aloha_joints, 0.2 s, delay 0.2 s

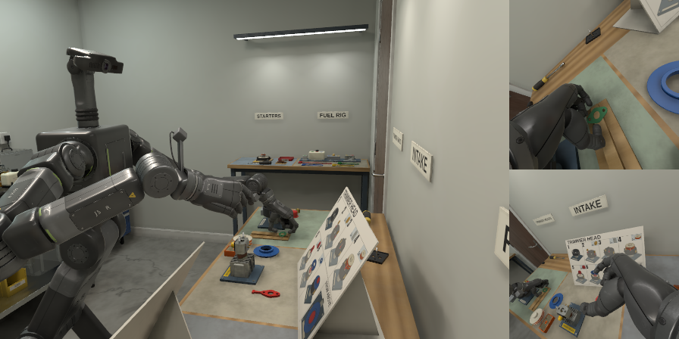R joints 17 73 -2 112 97 -50 49, 461 -299 1181, 14 81 -57, 98 -17 0, 46, tips 15 5 124, 15 88 125, 6 43 74, -10 40 66, -21 40 59. L joints 46 27 -42 73 38 -60 13, 609 197 892, 0 0 -100, -97 25 0, 25, tips 16 -19 106, 16 -75 108, 6 -44 75, -10 -40 66, -21 -39 59. Torso joints 383. Base. Camera 528 -1096 1420, -2 98 -20, 100 1 -3
[0.798, 0.473, -0.741, 1.273, 0.670, -1.056, 0.231, 0.26, 0.016, -0.019, 0.106, 0.016, -0.075, 0.108, 0.006, -0.044, 0.075, -0.010, -0.040, 0.066, -0.021, -0.039, 0.059, 0.302, 1.275, -0.030, 1.950, 1.695, -0.875, 0.861, 0.48, 0.015, 0.005, 0.124, 0.015, 0.088, 0.125, 0.006, 0.043, 0.074, -0.010, 0.040, 0.066, -0.021, 0.040, 0.059, 0.383, 0.000, 0.000, 0.000]

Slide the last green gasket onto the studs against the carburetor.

[0.793, 0.468, -0.742, 1.262, 0.666, -1.043, 0.228, 0.21, 0.017, -0.024, 0.106, 0.017, -0.069, 0.108, 0.006, -0.044, 0.075, -0.010, -0.040, 0.066, -0.021, -0.039, 0.059, 0.302, 1.275, -0.030, 1.950, 1.695, -0.875, 0.861, 0.48, 0.015, 0.005, 0.124, 0.015, 0.089, 0.125, 0.006, 0.043, 0.073, -0.010, 0.040, 0.066, -0.021, 0.040, 0.060, 0.383, 0.000, 0.000, 0.000]
